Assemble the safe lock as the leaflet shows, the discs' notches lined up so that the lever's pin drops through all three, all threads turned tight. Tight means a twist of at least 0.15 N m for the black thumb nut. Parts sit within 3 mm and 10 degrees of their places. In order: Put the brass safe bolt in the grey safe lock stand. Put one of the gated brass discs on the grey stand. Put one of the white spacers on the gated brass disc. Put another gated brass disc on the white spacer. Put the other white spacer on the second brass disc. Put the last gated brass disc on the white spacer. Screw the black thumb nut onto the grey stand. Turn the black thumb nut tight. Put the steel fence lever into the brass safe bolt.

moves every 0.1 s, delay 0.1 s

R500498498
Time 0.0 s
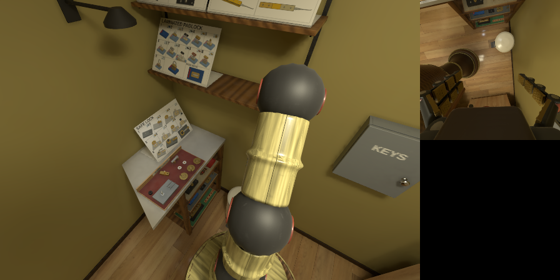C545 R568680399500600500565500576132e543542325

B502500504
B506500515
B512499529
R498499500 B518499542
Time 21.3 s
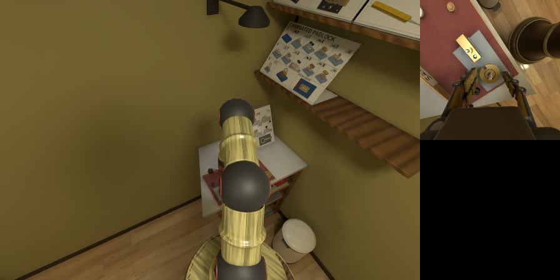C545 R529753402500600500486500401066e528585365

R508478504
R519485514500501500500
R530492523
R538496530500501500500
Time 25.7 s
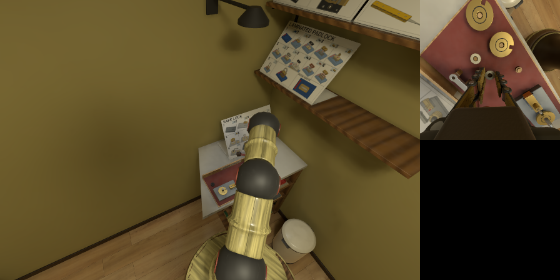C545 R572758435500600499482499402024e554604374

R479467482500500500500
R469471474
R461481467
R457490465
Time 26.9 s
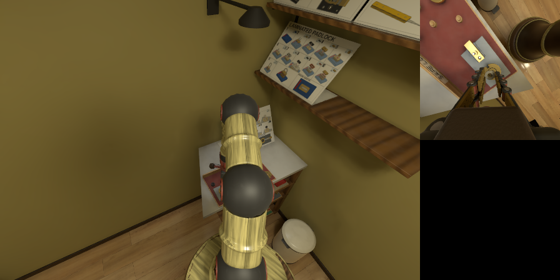C545 R530744403500600500482500402024e529578362

R497501497
R499501498
R500500498
hold
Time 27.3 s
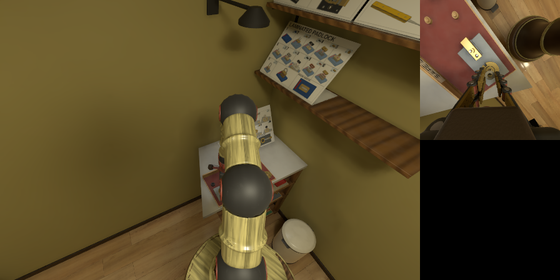C545 R529745402500600500482500402024e528579361

hold
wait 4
R500501498
R499504498
R499507498
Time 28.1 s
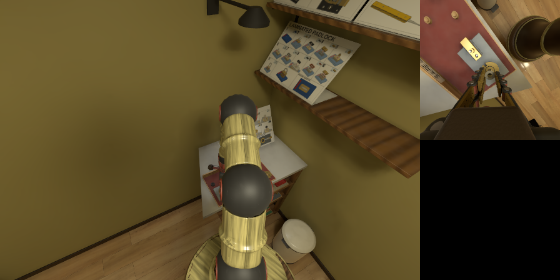C545 R529745402500600500482500402024e528579362

R500508499
R501509499
R501509499
R500509498
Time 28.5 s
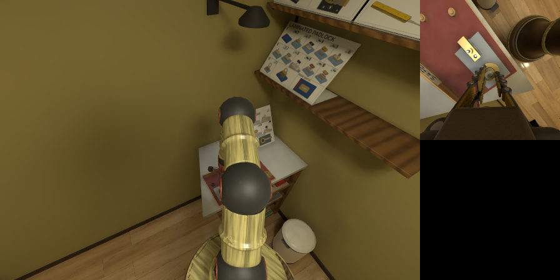C545 R529749402500600500482500402024e528582364

R499507498
hold
R500500498
hold
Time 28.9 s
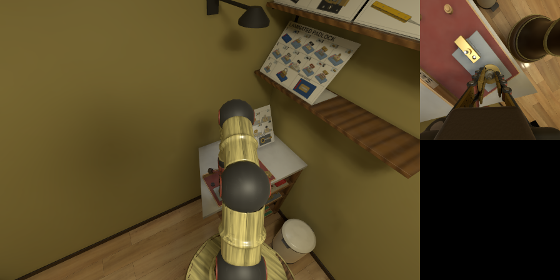C545 R529753402500600500482500402024e528585365

hold
R500498498500500500513
hold
hold
hold
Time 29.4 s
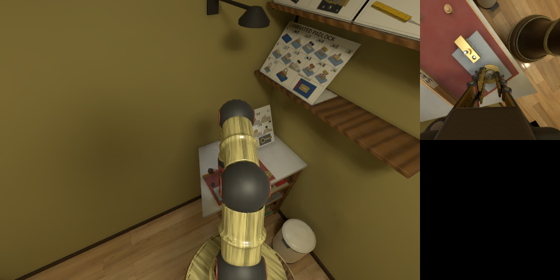C545 R529753402500600500482500402024e528585365

hold
hold
R500497500
R500491500
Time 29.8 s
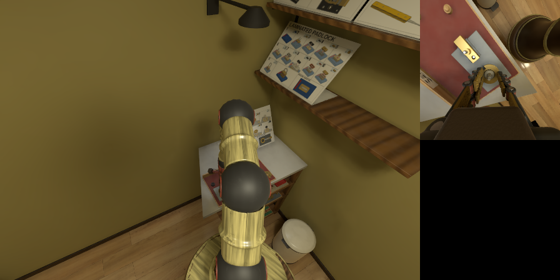C545 R529753402500600500482500402037e528585365

R501484500500500500532
R507480501
R515481504
R529485511500501500500
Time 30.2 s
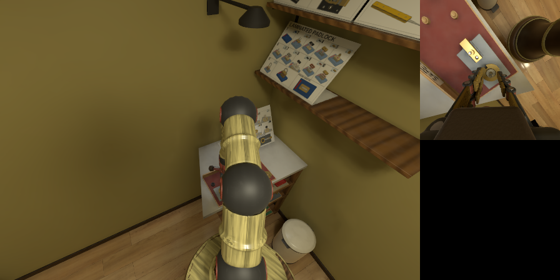C545 R531747403500600500482500402037e529581363

R541489517500502500500
R547493519
R548495519500501500500
R548496518500501499500
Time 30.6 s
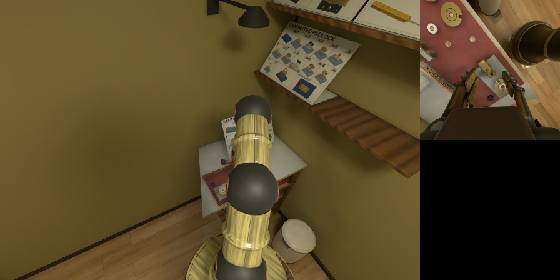C545 R548743410499600500480499402067e539580363

R548496519500502499500
R548497518
R548498519501501499500
R548500519501502499500
